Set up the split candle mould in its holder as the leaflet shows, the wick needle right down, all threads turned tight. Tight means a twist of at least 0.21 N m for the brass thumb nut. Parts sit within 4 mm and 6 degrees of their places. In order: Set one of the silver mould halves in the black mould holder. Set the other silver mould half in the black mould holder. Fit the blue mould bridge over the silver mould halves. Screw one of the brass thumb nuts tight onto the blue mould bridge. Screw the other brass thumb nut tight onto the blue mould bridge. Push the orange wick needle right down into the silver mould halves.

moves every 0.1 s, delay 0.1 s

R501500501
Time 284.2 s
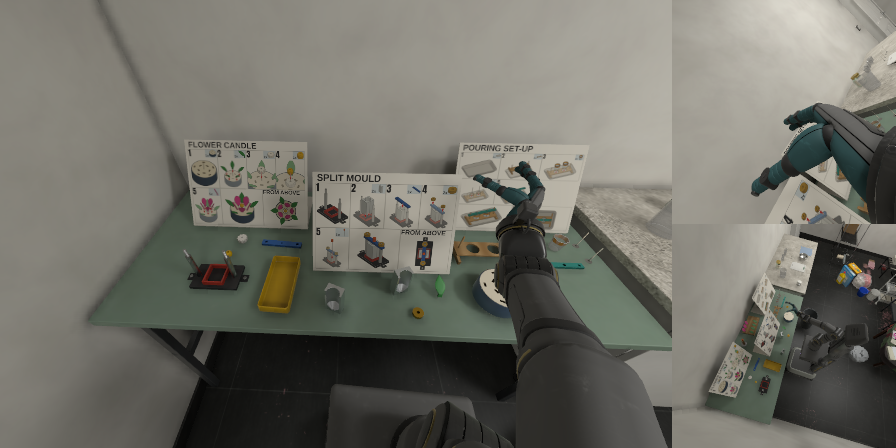C544 R575563358468485594595494532081t513490603i518589604m503590605e528548243

R501501502499500500500
R505503506496501499500
R510507513490502497500e509497506
R518513521482503494500e516495510
R526520526474505491500e522494516
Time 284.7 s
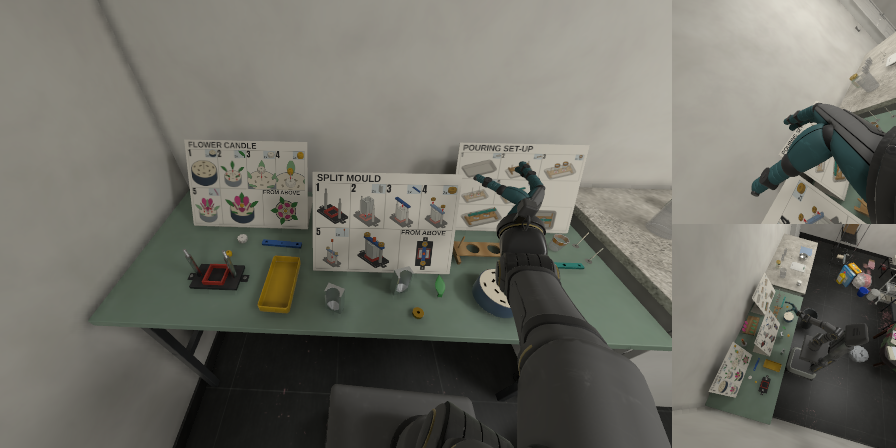C544 R577565360469492595595494531081t513490603i518589604m503590605e531547245

R534527528466507488500e524494522
R541533526460508484500e525495528
R547535520455509481500e523497533
R551535511452509479500
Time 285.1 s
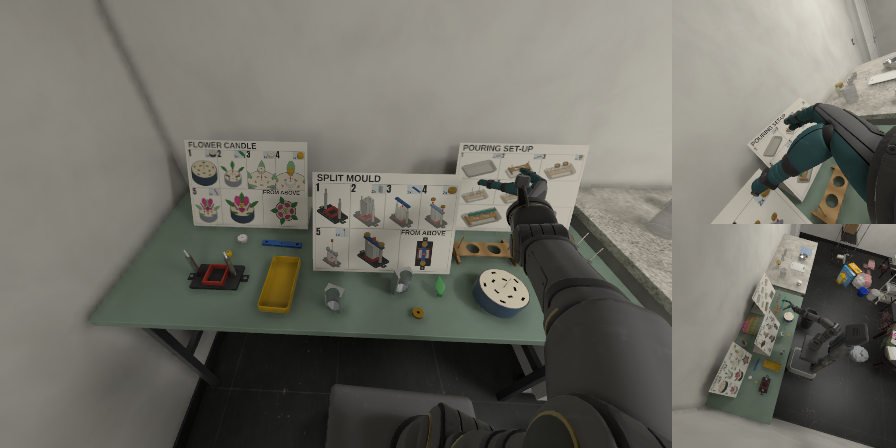C544 R589576370478534591596490527081t513490603i518589604m503590605e539545254

R552529502451511478500
R548520494453511479500
R542511489458511480500
R533503487464510483500
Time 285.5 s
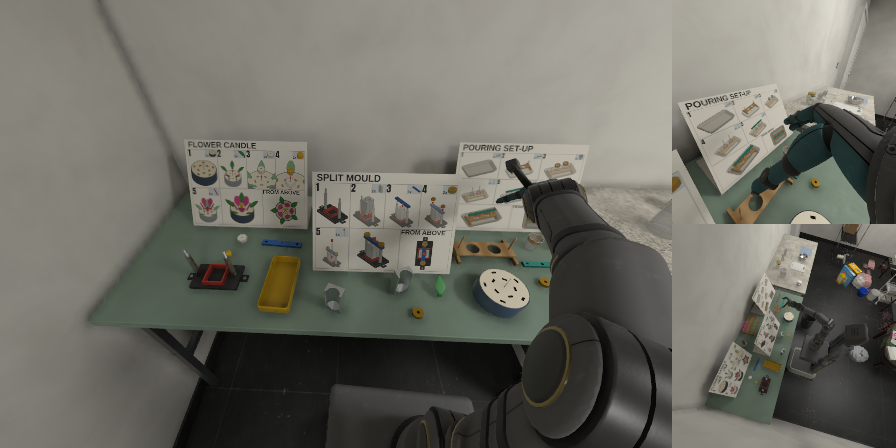C544 R606587369503581559595479524081t513490603i518589604m503590605e543545267

R523498488473508486500e500503523
R514496491482505491500
hold
hold
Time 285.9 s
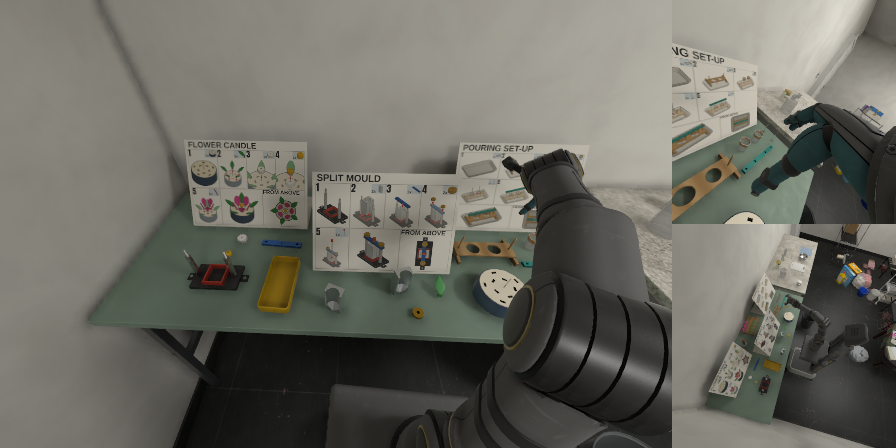C544 R614587365520593531593472524081t513490603i518589604m503590605e543546273

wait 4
Ri501500500
Ri502500500m501500500
Rm502500500
hold
hold
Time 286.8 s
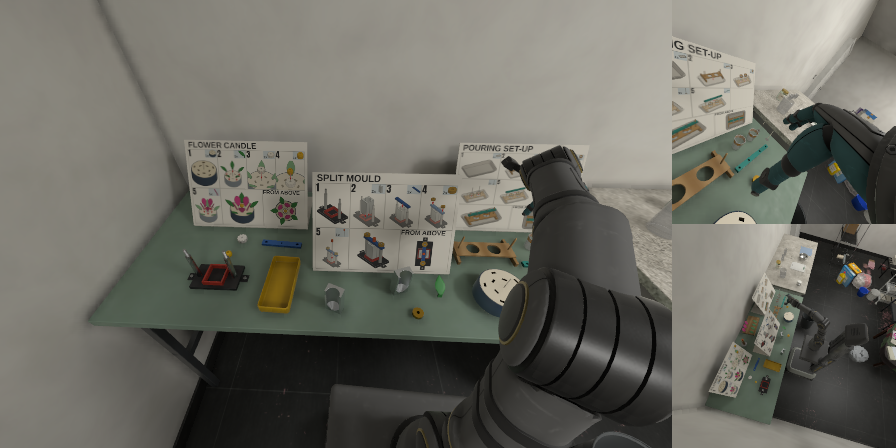C544 R615587364521593530593472524081t513490603i520589604m505590605e543547273

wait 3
R500503500e500504501
R500510500e500511501
R500519501e500519501
R501527500e500524501
R501531500e500526501
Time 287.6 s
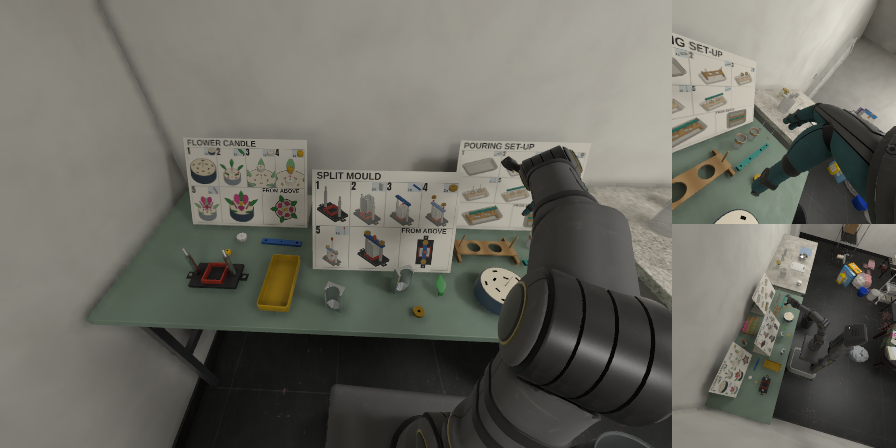C544 R615588364521593530593472524081t513490603i520589604m505590605e543548274

R501530500e500526501
R500527501e500526501
R500526501e500526500
R500526500e501526500
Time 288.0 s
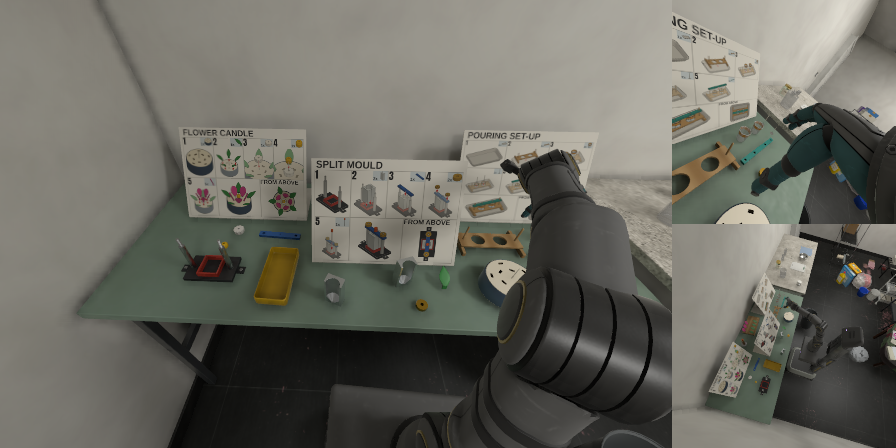C544 R615589364521593530593472523081t513490603i520589604m505590605e543548274

R500526500e501526500
R500524500e500526500
R500519500e500526500
R500512500e500519500
